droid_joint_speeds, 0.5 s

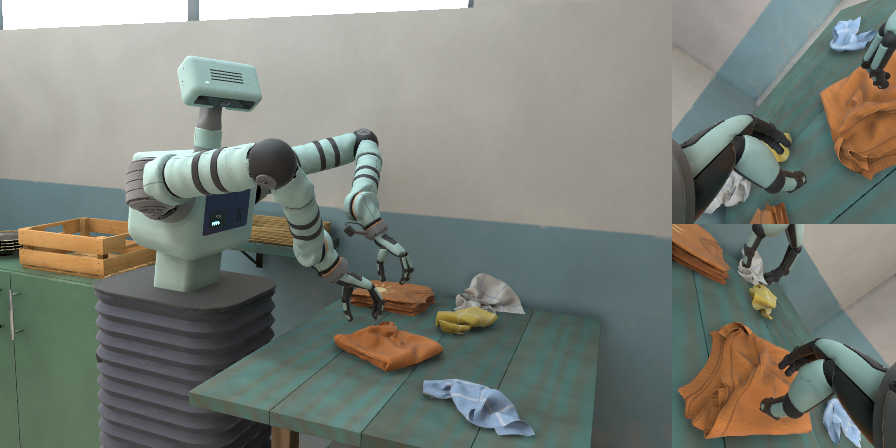R joints 110 31 -116 115 41 -56 127, 445 35 886, 11 7 -99, 83 55 13, 44, tips 13 11 104, 18 68 106, 3 68 105. L joints 103 75 -112 132 61 -67 117, 455 214 933, 0 0 -100, -100 0 0, 37, tips 13 -15 104, 18 -64 105, 3 -64 105. Torso joints 245. Base. Camera 946 -1254 1324, -40 90 -16, 91 41 3

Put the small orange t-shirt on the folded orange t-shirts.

[-0.09, -0.22, 0.12, 0.25, 0.51, -1.10, 0.93, 0.46, 0.000, 0.000, 0.000, 0.000, -0.002, 0.000, 0.000, 0.000, 0.000, -0.01, -0.01, 0.00, -0.01, -0.01, 0.00, 0.00, 0.54, 0.000, 0.000, 0.000, 0.000, 0.000, 0.000, 0.000, 0.000, 0.000, 0.002, 0.000, 0.000, 0.000]
